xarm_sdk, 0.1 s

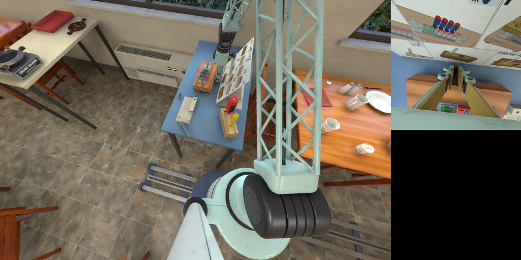R 872 84 28, 0 0 -100, -98 21 0, 13. Base. Camera 41 214 792, 43 3 -90, 6 -100 0
arm.set_servo_cartesian([872.3, 83.9, 28.0, -179.7, -0.2, -102.1])
arm.set_gripper_position(63)
base.move(0.0, 0.0, 0.0)

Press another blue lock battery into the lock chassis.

arm.set_servo_cartesian([871.5, 80.8, 32.0, -179.9, -3.3, -102.1])
arm.set_gripper_position(34)
base.move(0.0, 0.1, 0.0)
